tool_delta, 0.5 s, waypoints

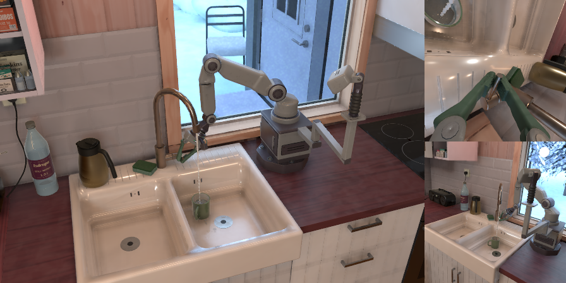R -157 1076 1585, -58 76 -29, -76 -63 -13, 2. Camera 1303, -1 53 85, 100 2 0

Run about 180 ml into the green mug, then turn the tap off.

R500488512500479482498
